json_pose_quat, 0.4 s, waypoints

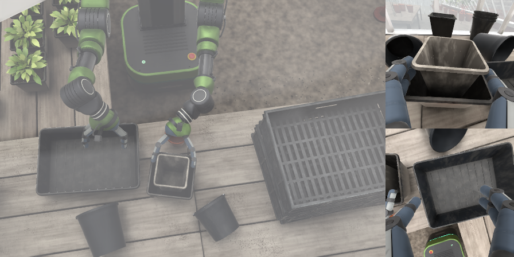R 844 -280 222, 31 -15 -94, -21 -97 9, 104, tips 0 -61 146, 12 60 147, -12 60 147. L 909 -64 132, 92 -27 -27, -27 -96 1, 122, tips 0 70 146, 12 -69 147, -12 -68 147. Camera 1303 -105 1480, -35 9 -93, 15 99 4
{"right": {"position": [0.844, -0.280, 0.222], "rotation": [0.059, 0.980, -0.097, 0.163], "gripper": 0.104, "thumb": [0.000, -0.061, 0.146], "index": [0.012, 0.060, 0.147], "middle": [-0.012, 0.060, 0.147]}, "left": {"position": [0.909, -0.064, 0.132], "rotation": [0.088, 0.790, -0.107, 0.597], "gripper": 0.122, "thumb": [0.000, 0.070, 0.146], "index": [0.012, -0.069, 0.147], "middle": [-0.012, -0.068, 0.147]}}

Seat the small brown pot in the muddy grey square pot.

{"right": {"position": [0.837, -0.254, 0.220], "index": [0.012, 0.061, 0.147], "middle": [-0.012, 0.061, 0.147]}, "left": {"position": [0.825, -0.022, 0.181], "rotation": [0.076, 0.792, -0.089, 0.599], "thumb": [0.000, 0.071, 0.146]}}
